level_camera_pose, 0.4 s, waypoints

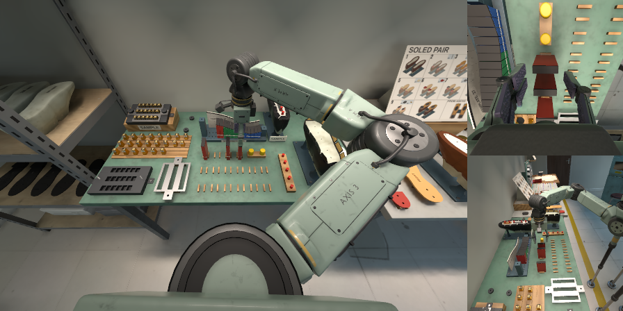R 25 418 449, 0 100 1, 1 1 -100, 63. Base. Head 1 50. Camera 543, 0 77 64, 100 0 0
R506605362500600501501501400063 B500500500 E500500

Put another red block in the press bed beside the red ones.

R506609362500600500501500400063
